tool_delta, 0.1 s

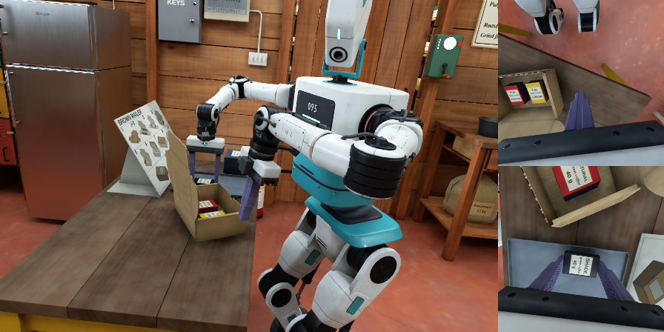R -127 500 1186, 0 100 -1, -100 0 7, 77. L 21 420 797, -17 98 3, 44 10 -89, 0. Base. Camera 541, 3 34 94, 100 -8 0

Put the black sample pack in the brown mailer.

R524496458500500492490 L500500500 B500500500
